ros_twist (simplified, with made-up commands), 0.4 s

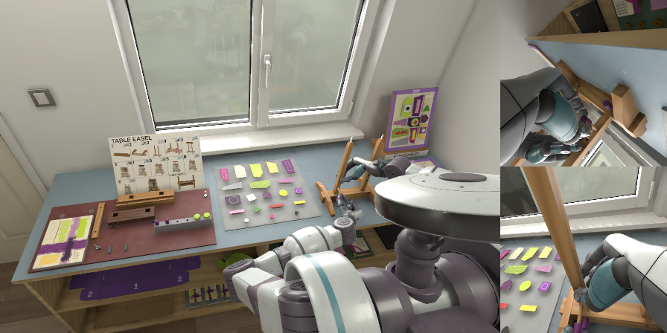R 768 -256 147, 8 64 -77, 99 -12 1, 12, tips 24 41 153, 34 73 155, 6 72 154. L 694 -240 86, 100 -5 0, 4 91 41, 2, tips 22 -42 153, 24 -73 155, 9 -56 79. Base. Camera -140 383 1112, 73 -16 -67, -19 -98 2

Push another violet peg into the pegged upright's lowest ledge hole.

right_twist: {linear: {x: 0.000, y: 0.000, z: 0.000}, angular: {x: 0.00, y: 0.00, z: 0.00}}
right_gripper: {position: 0.000}
right_thumb: {thumb_x: 0.000, thumb_y: 0.000, thumb_z: 0.000}
right_index: {index_x: -0.002, index_y: -0.001, index_z: -0.002}
right_middle: {middle_x: 0.000, middle_y: 0.001, middle_z: 0.002}
left_twist: {linear: {x: 0.009, y: 0.001, z: -0.002}, angular: {x: 0.00, y: 0.00, z: 0.00}}
left_gripper: {position: 0.000}
left_thumb: {thumb_x: 0.000, thumb_y: 0.000, thumb_z: 0.000}
left_index: {index_x: 0.000, index_y: 0.000, index_z: 0.000}
left_middle: {middle_x: 0.000, middle_y: 0.000, middle_z: 0.000}
cmd_vel: {linear: {x: 0.000, y: 0.000}, angular: {z: 0.000}}
